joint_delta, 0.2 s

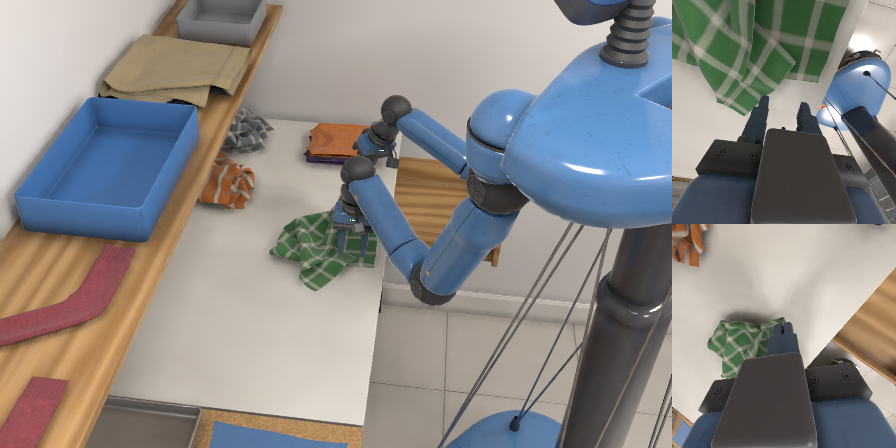R joints -14 33 77 3 -86 24, 690 -53 896, 39 14 -91, -12 -97 -20, 2. L joints -12 16 96 -2 -111 -38, 521 127 835, 2 2 -100, -76 -65 -3, 42. Torso joints 646. Base. Camera -553 1180 2083, 58 -54 -62, -67 -74 2

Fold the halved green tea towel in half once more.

R500500500500500501498 L472506466505525531495 B500500500
